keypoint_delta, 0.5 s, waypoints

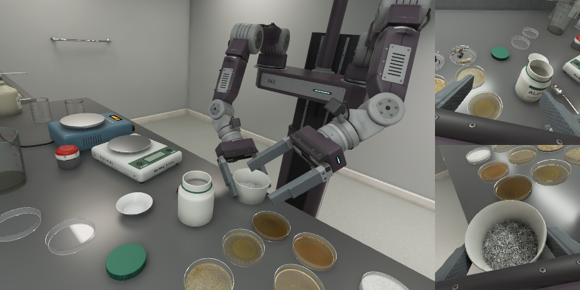R 124 385 568, 36 62 -70, -89 0 -46, 99. L 114 259 417, -82 54 -18, -21 0 98, 110. Camera 408, 3 41 91, 100 -8 0

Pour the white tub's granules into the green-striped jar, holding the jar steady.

R496490500495500499503500503 L500500500
